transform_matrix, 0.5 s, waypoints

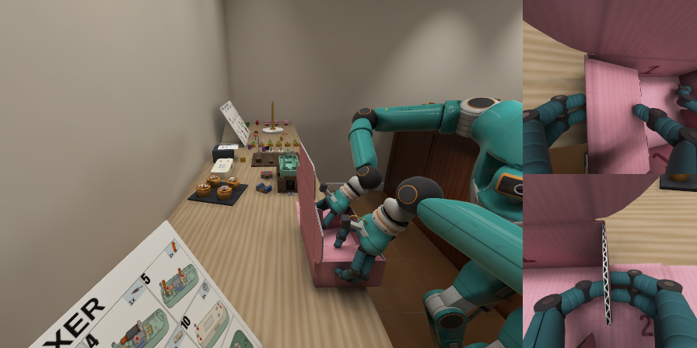R 598 -109 13, 73 4 -69, 5 -100 -1, 0, tips 0 -8 129, 12 6 130, -12 7 129. L 561 97 61, 45 -25 -86, -9 -97 23, 61, tips 0 39 138, 12 -38 138, -12 -39 139. Base. Camera 724 537 479, 4 -91 -40, -100 -3 -3
right matrix: 0.686 0.051 0.726 0.598 0.031 -0.999 0.041 -0.109 0.727 -0.005 -0.686 0.013; gripper: 0.000; thumb: 0.000 -0.008 0.129; index: 0.012 0.006 0.130; middle: -0.012 0.007 0.129
left matrix: 0.890 -0.095 0.446 0.561 0.021 -0.969 -0.248 0.097 0.455 0.230 -0.860 0.061; gripper: 0.061; thumb: 0.000 0.039 0.138; index: 0.012 -0.038 0.138; middle: -0.012 -0.039 0.139
base: 0.000 0.000 0.000

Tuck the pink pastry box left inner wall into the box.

right matrix: 0.685 0.048 0.727 0.597 0.031 -0.999 0.037 -0.109 0.728 -0.003 -0.685 0.009; thumb: 0.000 0.002 0.123; index: 0.012 -0.006 0.122; middle: -0.012 0.000 0.126
left matrix: 0.898 -0.064 0.435 0.564 0.022 -0.981 -0.190 0.097 0.440 0.180 -0.880 0.048; gripper: 0.040; thumb: 0.000 0.033 0.136; index: 0.012 -0.034 0.138; middle: -0.012 -0.035 0.138
